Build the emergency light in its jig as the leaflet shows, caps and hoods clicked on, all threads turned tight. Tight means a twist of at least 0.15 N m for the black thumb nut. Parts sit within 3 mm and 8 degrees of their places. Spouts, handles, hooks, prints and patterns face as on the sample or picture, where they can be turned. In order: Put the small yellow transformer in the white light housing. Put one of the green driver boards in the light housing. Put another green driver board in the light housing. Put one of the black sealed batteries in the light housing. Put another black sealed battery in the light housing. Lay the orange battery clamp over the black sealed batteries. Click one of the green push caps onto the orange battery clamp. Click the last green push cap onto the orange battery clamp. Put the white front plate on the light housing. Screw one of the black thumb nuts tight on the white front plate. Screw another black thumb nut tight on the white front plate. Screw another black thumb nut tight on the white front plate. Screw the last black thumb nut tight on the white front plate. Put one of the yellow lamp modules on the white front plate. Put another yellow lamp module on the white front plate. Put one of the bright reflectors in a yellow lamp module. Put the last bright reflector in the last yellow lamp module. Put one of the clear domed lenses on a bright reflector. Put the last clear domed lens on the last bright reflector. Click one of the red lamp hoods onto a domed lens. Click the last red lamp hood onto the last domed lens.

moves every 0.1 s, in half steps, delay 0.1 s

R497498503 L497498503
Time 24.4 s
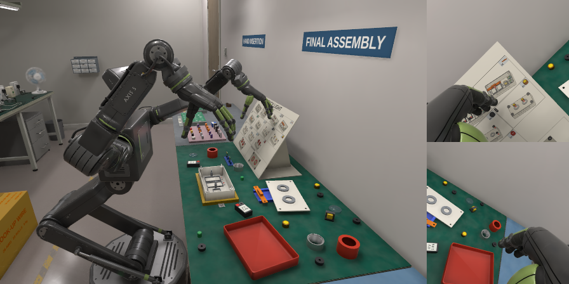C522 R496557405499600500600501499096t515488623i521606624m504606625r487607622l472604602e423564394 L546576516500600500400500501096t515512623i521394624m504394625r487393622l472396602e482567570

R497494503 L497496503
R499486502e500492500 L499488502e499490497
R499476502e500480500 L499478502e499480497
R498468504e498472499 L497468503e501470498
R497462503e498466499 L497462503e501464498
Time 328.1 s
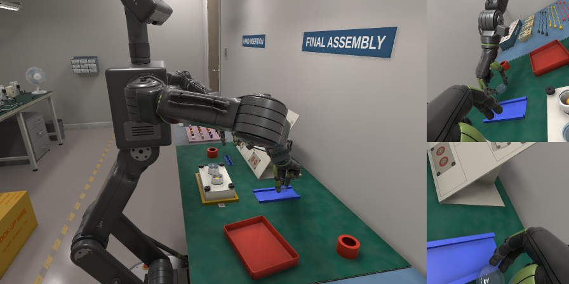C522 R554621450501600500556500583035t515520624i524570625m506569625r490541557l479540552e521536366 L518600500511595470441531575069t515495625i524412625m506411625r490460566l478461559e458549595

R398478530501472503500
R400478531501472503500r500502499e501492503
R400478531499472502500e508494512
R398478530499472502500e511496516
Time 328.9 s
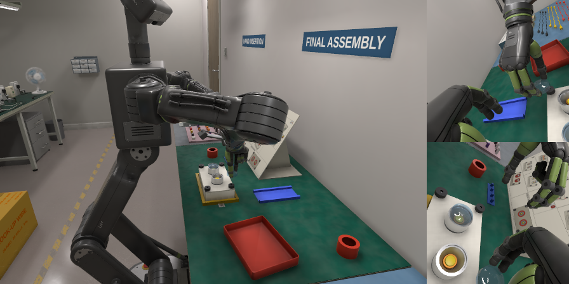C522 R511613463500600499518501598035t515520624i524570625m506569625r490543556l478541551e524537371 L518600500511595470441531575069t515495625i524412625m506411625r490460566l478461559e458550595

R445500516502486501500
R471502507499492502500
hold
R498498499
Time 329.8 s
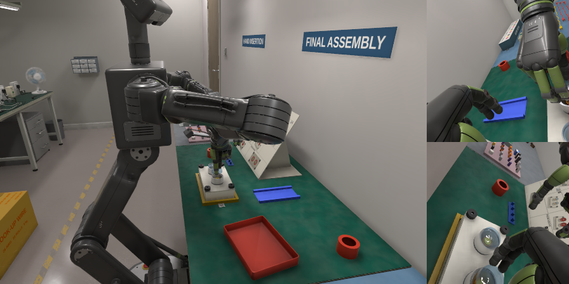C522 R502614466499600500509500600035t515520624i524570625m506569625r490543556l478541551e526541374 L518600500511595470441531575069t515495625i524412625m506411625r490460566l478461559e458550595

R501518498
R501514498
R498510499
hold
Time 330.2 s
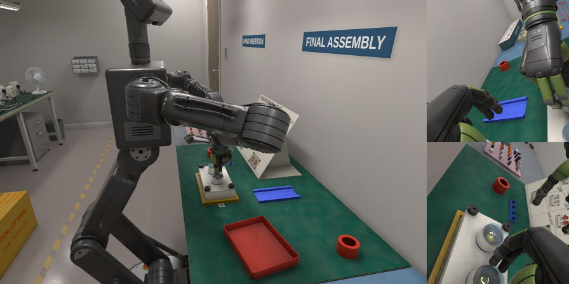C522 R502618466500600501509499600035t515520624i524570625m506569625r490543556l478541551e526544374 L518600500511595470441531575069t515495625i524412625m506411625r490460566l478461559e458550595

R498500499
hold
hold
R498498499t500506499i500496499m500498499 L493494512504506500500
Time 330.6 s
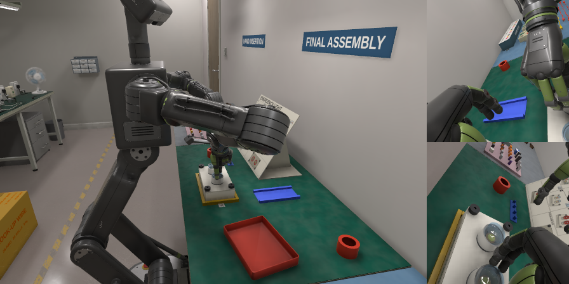C522 R502618466500600501509499600035t515520624i524570625m506569625r490543556l478541551e526544374 L518600500511595470441531575069t515495625i524412625m506411625r490460566l478461559e458550595

Rt500500499i500499500m500499500 L487492531507510499500
R498496499t500498500i500502500m500502500 L480504552510514498500
Rt500496500i500505500m500504500 L473520569513516499500
Rt500493500i500510500m500511500r500499502l500499502 L470530579515520500500
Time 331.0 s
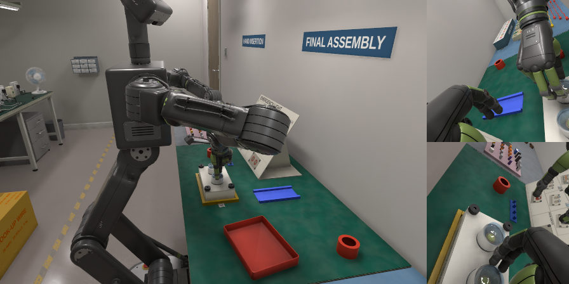C522 R502618466500600501509499600038t515517624i524571625m506570625r490543556l478541551e526544374 L515601509510596475447526581069t515495625i524412625m506411625r490460566l478461559e450545598

R498494499t500495500m500509500r500497503l501497503 L469536582515522500500
R504482495t500499500r500499505l500498505 L467540586515524500500
R512468488i500501500r500499503l500499503 L467540586517524501500
R525462467r500500502l500500502 L468538584516524503500
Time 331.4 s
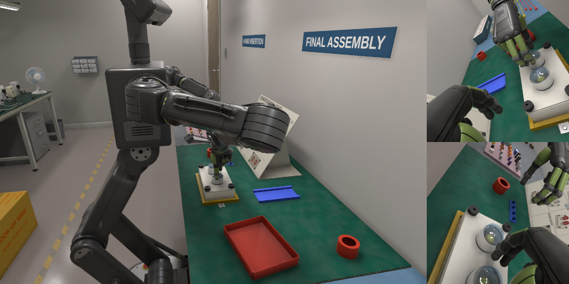C522 R503615466500600501509499600052t515513624i524580625m506580625r490541560l478539555e525540372 L508609528506599485461516590069t515495625i524412625m506411625r490460566l478461559e439543599

R536462446r500500502l501500502 L468538584516522503500
R540468423497500501500r500500502e441446424 L470538579514522502500
R533476408r500500502e418474408 L472538571514520502500
R524482399r500500502l500500502e397502401 L478534556512518503500
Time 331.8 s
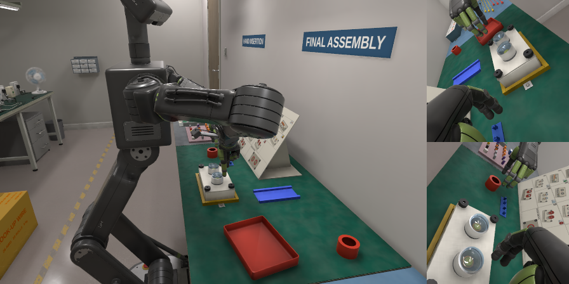C522 R511608453500600501509499600051t515514624i524580625m506580625r490541563l479539557e513530356 L502618546503600495476506597069t515495625i524412625m506411625r490460566l478461559e434542599

R514484397r500500502e382524405 L483528539509514504500
R509486397r500500502e374536418 L492516518
R512486396l500500501
R518484399r500499501
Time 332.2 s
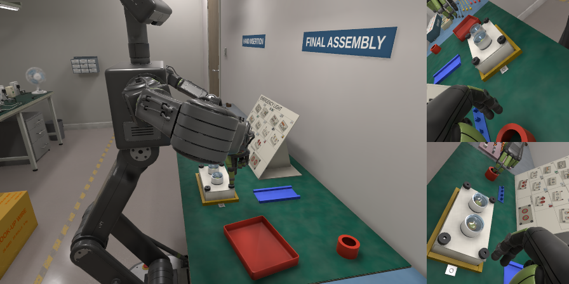C522 R515605432500600501510499600051t515514624i524580625m506580625r490541565l478539559e486536338 L499623554500600500483500599069t515495625i524412625m506411625r490460566l478461559e435543599

R524484404 L498498499
R526486409
R528490416
R522498433
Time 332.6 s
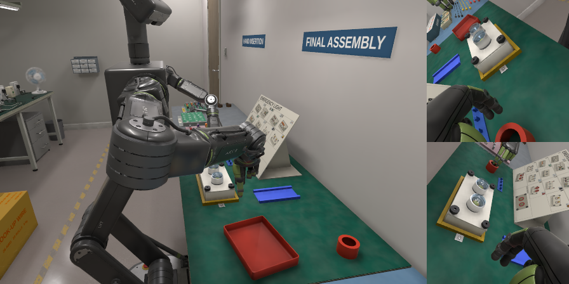C522 R520602412500600501510499600051t515514624i524580625m506580625r490540566l478539560e469539334 L499623553501600500483500599069t515495625i524412625m506411625r490460566l478461559e435543599

R514504452497500501500
R507504475
hold
R500498500
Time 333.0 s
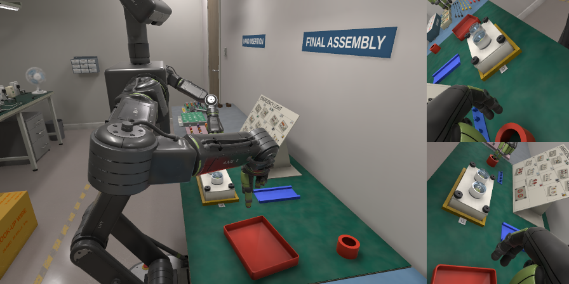C522 R523603403499600501509499600051t515514624i524580625m506580625r490540566l478539560e467539333 L499623553500600500483500599069t515495625i524412625m506411625r490460566l478461559e435542599

hold
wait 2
L500498500
R500500500 L501498503
hold
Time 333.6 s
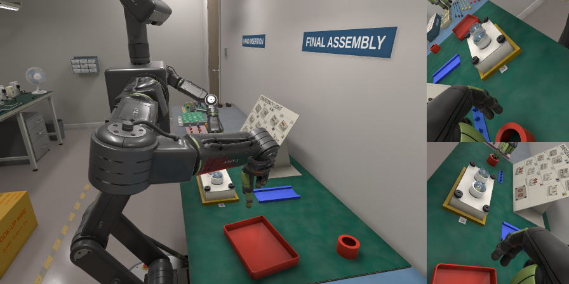C522 R523603403500600500509500600051t515514624i524580625m506580625r490540566l478539560e467539333 L499623554500600500483500599069t515495625i524412625m506411625r490460566l478461559e435543599

R500498500
R500498500
hold
L498508499
L499526497
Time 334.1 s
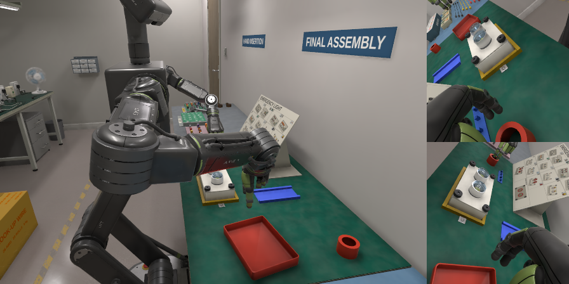C522 R524603403499600500509500600051t515514624i524580625m506580625r490540566l478539560e467539333 L499624554501600500483500599069t515495625i524412625m506411625r490460566l478461559e435543599

L499536497
L498536499
L498524499501500498500
L500510500
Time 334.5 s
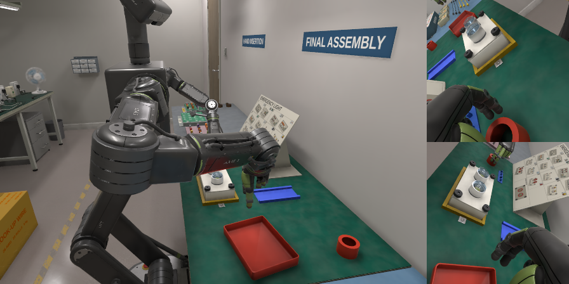C522 R524603403499600500509500600051t515514624i524580625m506580625r490540566l478539560e467539333 L499631553501600500483500599069t515495625i524412625m506411625r490460566l478461559e438545599

hold
L498498499
L498498499
Rt500491500i500509500m500509500 Lt500496500i500505500m500505500
L500500500
Rm500507500 L500502500i500505500m500505500
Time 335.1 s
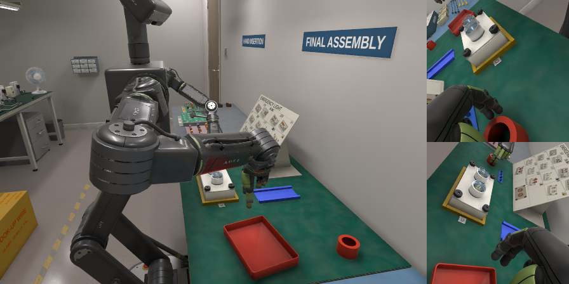C522 R524603403499600500509500600059t515510624i524584626m506584625r490540566l478539560e467539333 L499631553501600500483500599065t515493625i524414625m506414625r490460566l478461559e438545599

Lt500497500i500505500m500505500
Lt500497500i500505500m500505500
Lt500497500i500505500m500505500
Lt500497500i500505500m500505500
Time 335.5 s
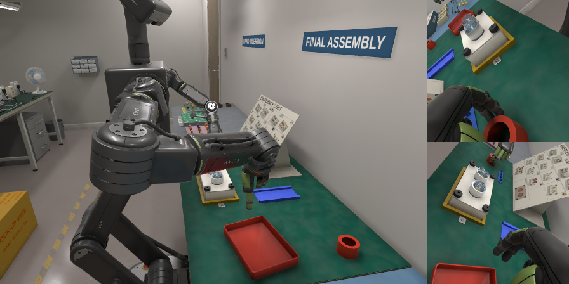C522 R524603403499600500509500600068t515505624i524588625m506588625r490540566l478539560e467539333 L499632553501600500483500599055t515490625i524421625m506420625r490460566l478461559e438545599

Lt500496500i500505500m500505500
Lt500496500i500505500m500505500
Lt500499500i500501500m501500500
L497488497t501491499i499504499m500503499r500500499l500500499
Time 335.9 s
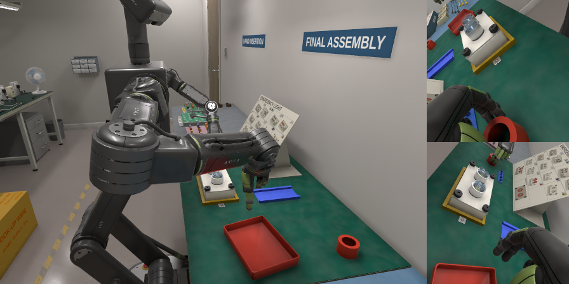C522 R524603403499600500509500600068t515505624i524588625m506588625r490540566l478539560e467539333 L499632553501600500483500599050t515489625i524425626m506424625r490460566l478461559e438545599

L498470488t501482497i499507498m500506498r500500497l501500497
L501458468t502477496i499510498m499510497
L499454441i499511498r500500497
L500456419t501478496i499513498m500512497r500500497l501499498
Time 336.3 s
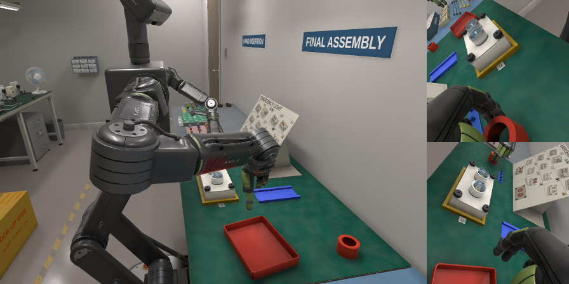C522 R524603403499600500509500600068t515505624i524588625m506588625r490540566l478539560e467539333 L499626549501600500483500599047t515486624i524424625m506424625r490460563l479461557e437544599

L501458407l501499498e533500499
L500458400r500500497l500500498
L502458400r500500497l500500498
L500460400
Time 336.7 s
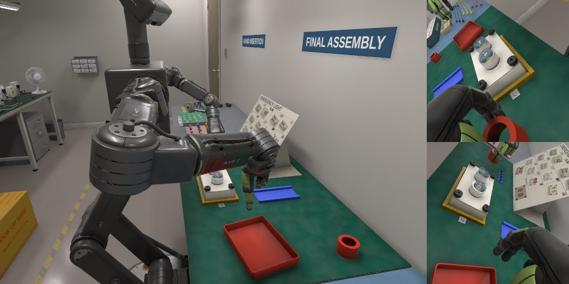C522 R524603403499600500509500600068t515505624i524588625m506588625r490540566l478539560e467540333 L499617528501600500484500599047t515487624i524425625m507425625r490460560l479460554e446545598

L500460400t502477496r500499498l500499498
L500458400
L500460400
L501464402r500499499l500499499
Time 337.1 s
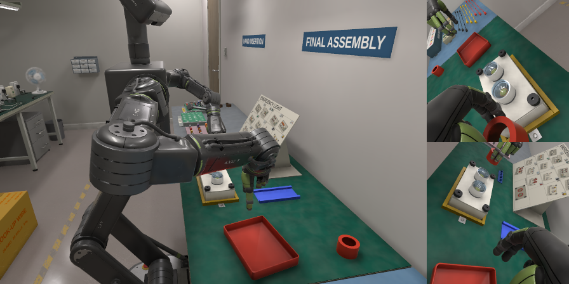C522 R524603403499600500509500600068t515505624i524588625m506588625r490540566l478539560e467540333 L500608506501600500484500599047t515487624i524425625m507425625r490460558l479460552e464548593

L499470406e598510451
L497486420e582512451
L498510445r499499499e553520462
L497520471
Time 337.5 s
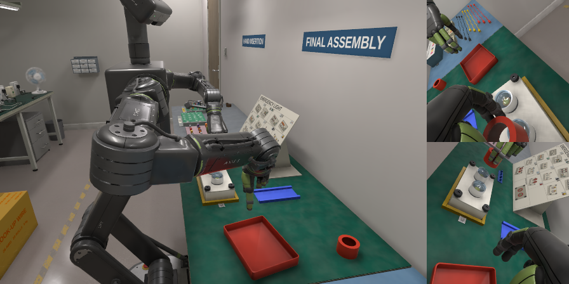C522 R524603403499600500509500600068t515505624i524588625m506588625r490540566l478539560e467539333 L500604487501600500484500599047t515487624i524425625m507425625r490459557l478459551e481552584

hold
L497502501
hold
hold
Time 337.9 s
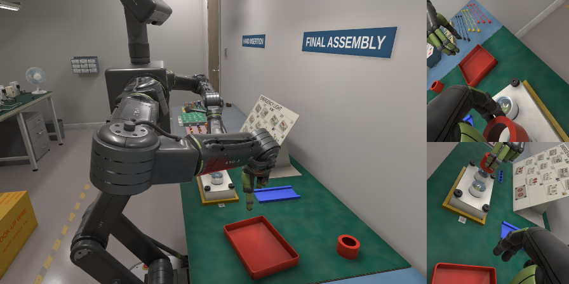C522 R524603403499600500509500600068t515505624i524588625m506588625r490540566l478539560e467539333 L500606485501600500483500599047t515487624i524425625m507425625r490458556l478459551e482553583

hold
hold
L498498506
R497496503
L497498503
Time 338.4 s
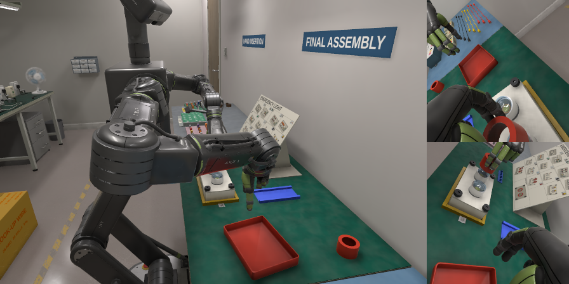C522 R524603403499600500509500600068t515505624i524588625m506588625r490540566l478539560e467539333 L500606485501600500483500599047t515487624i524425625m507425625r490458556l478459551e482553583

hold
hold
L496512498
L496526498499500502500
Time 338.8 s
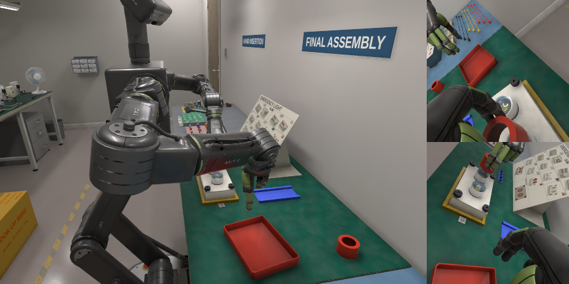C522 R524603403499600500509500600068t515505624i524588625m506588625r490540566l478539560e467539333 L500607485501600500483500599047t515487624i524425625m507425625r490458556l478459551e482554583

R497498501 L497534501t503477496m499511497r500499499
L497534503
L497532501
L497528501
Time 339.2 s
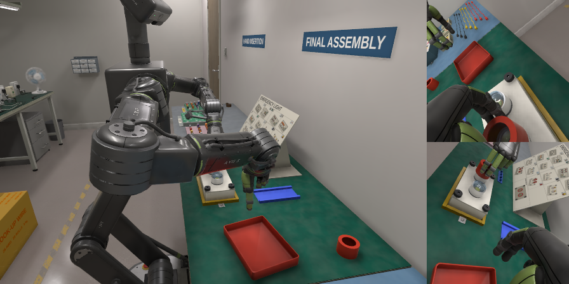C522 R524603403499600500509500600068t515505624i524588625m506588625r490540566l478539560e467539333 L500615485500600500483500599047t516487624i524425625m506425625r490457556l478459551e481558582

L497520501
L497514501
L499508502
hold
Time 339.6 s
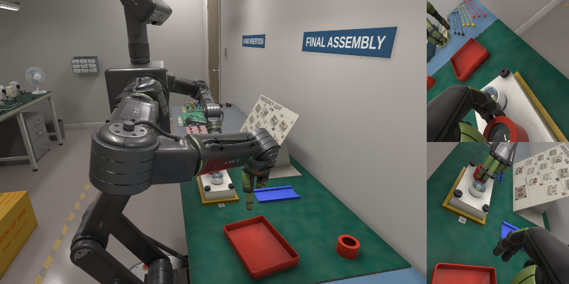C522 R524603403499600500509500600068t515505624i524588625m506588625r490540566l478539560e467539333 L500619485500600500483500599047t516487624i524425625m506425625r490457556l478459551e481560582

hold
L497504503t501472494i498514497m500513497
L498510504t503459488i497521495m499519494
L498514504t503456486i497523494m499520493
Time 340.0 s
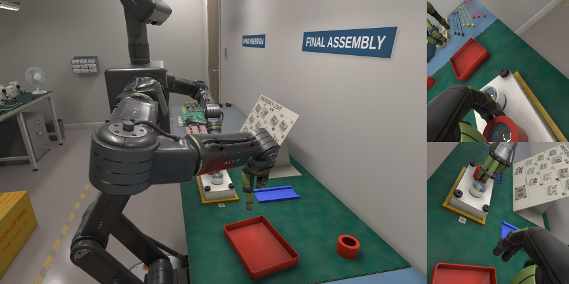C522 R524603403499600500509500600068t515505624i524588625m506588625r490540566l478539560e467539333 L500619485500600499483501599046t515486624i524426625m506425625r490457556l478459551e480560582

L497514503t504455486m499522493
L498520506t504455485i498523494
L498524506m500521493
L497528507
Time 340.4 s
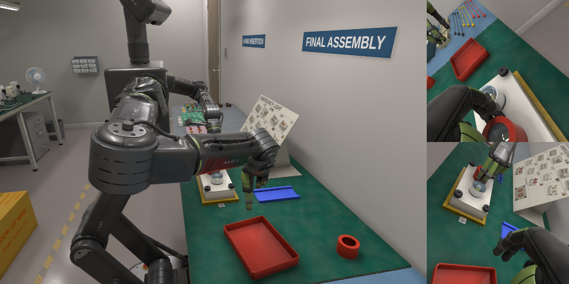C522 R523603403500600500509500600068t515505624i524588625m506588625r490540566l478539560e467539333 L500620485501600499483501599046t515486624i524426625m505426625r490457556l478459551e480561582

L497530507
L497532507
hold
hold
L497520507
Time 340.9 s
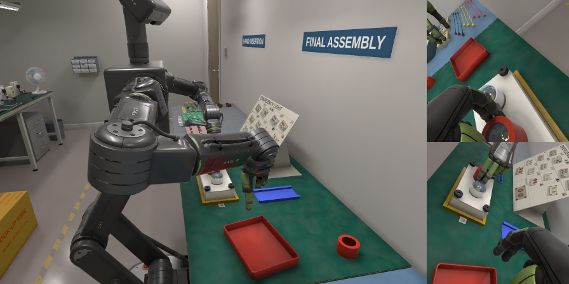C522 R523603403500600500509500600068t515505624i524588625m506588625r490540566l478539560e467539333 L500620485501600499483501599046t515487624i524426625m506426624r490457556l478459551e480561582

L498510506
L497502503
L497498503
L497494501
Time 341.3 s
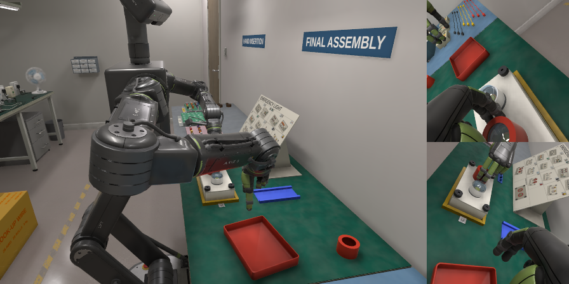C522 R524603403499600500510500600068t515505624i524588625m506588625r490540566l478539560e467539333 L500620485500600500483500599046t515486624i524426625m506426625r490457556l478459551e480561582

L497492501
hold
hold
L497496501t501476496i499512498m500511497
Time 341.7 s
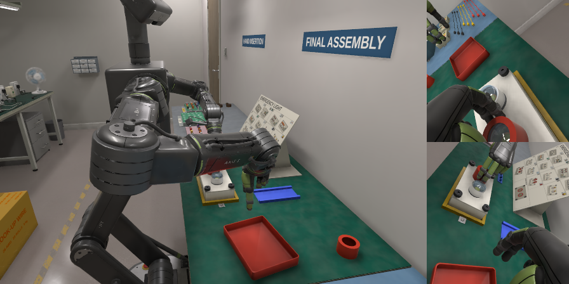C522 R524603403499600500509500600068t515505624i524588625m506588625r490540566l478539560e467539333 L500619485500600500483500599046t515486624i524426625m506425625r490457556l478459551e480561582

L497498501t500499500i500499500m500501500
Lt500502500i500498500m500498500
L497500501t500503500i500496500m500496500
Lt500508499i500490500m500490500r500501502l500501502
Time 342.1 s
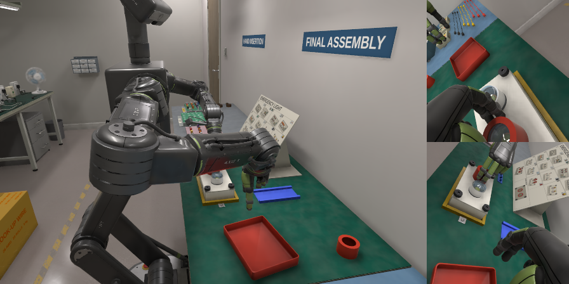C522 R524603403499600500509500600068t515505624i524588625m506588625r490540566l478539560e467539333 L500619485500600500483500599052t515490624i524423625m506423625r490457556l478459551e480561582

L497496501t500508500i500489500m500488500r500503503l500501504
L497478501t500504500i500493500m500493500r500502506l500501503
L497460501t500499500r500501504l501501505e509474504
L498452504t500497500l501501504
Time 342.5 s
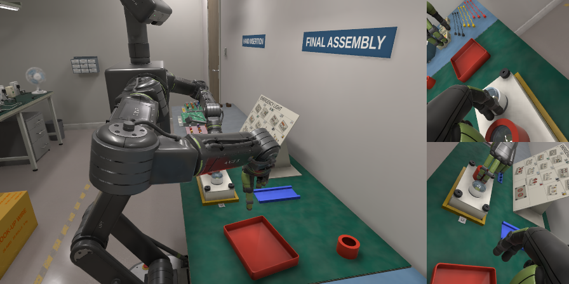C522 R524603403499600500509500600068t515505624i524588625m506588625r490540566l478539560e467539333 L500615485500600499483501599067t515495624i524414626m506413625r490460561l478460555e481558582

L498458504r500500502l501501504
L497474501r500500502
L497490501r500500502
Lr500500502
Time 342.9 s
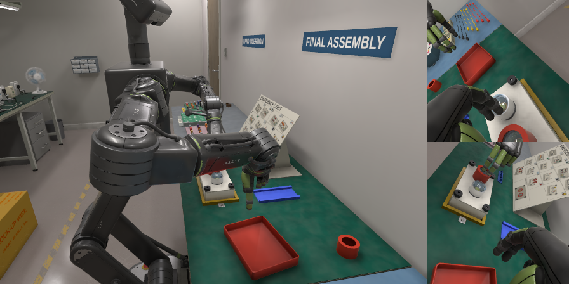C522 R524603403499600500509500600068t515505624i524588625m506588625r490540566l478539560e467539333 L500610485500600500483500599065t515493624i524414626m506413625r490460564l479461559e482555583

Lr500500502
Lr500500502 B500499500
B499492500
B498480500
B497466500
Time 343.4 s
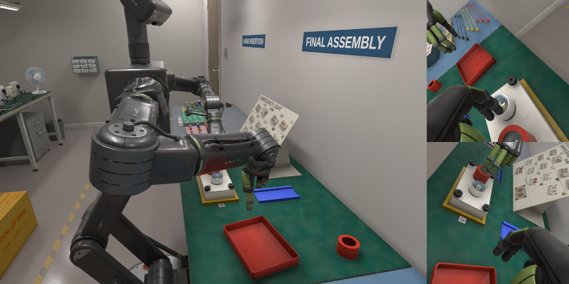C522 R524602402499600500509500600068t515505624i524588625m506588625r490540566l478539560e467539330 L500610484500600499483501599065t515493624i524414626m506413625r490460566l479461559e482555579

B495457500
B495453500
B495455500
B496463500
